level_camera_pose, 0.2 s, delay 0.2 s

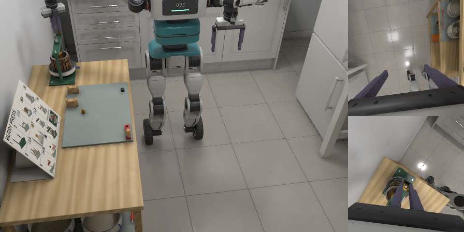R -675 1121 2024, 0 100 0, 83 0 56, 19. L 284 1020 1701, 0 100 0, -99 0 -16, 128. Base. Camera 1354, 1 66 75, 100 -1 0
R331780756500600500583500556019 L571755675500600500401500484128 B500500500

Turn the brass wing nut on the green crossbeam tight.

R331781756500600500597500477008
